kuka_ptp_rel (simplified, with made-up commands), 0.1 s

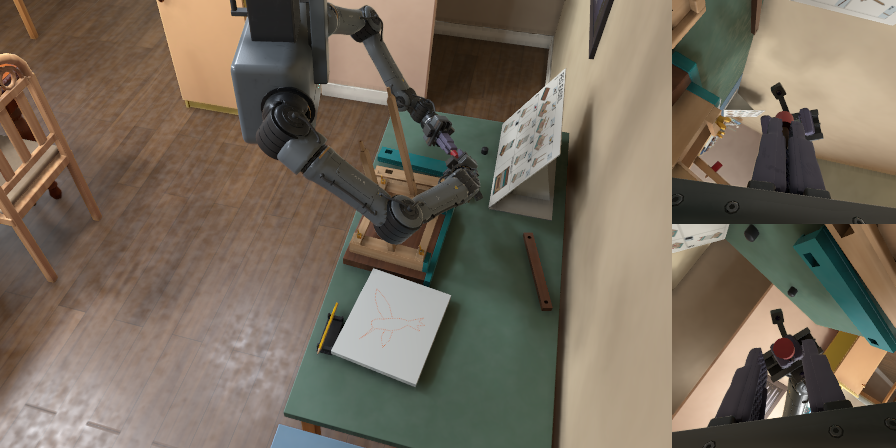R joints 58 23 -87 76 -25 23 -4, 508 109 169, -1 92 -38, -64 -30 -71, 34. L joints 45 54 -100 85 33 39 -4, 493 165 157, 42 -91 0, 35 16 92, 7. Torso joints 475. Base. Camera 264 -1306 1464, -7 65 -75, 100 8 -2

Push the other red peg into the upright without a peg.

R: PTP_REL {A1 -0.12, A2 -0.96, A3 -0.10, A4 -0.98, A5 0.12, A6 -0.03, A7 -0.14}
L: GRIP(0.0)
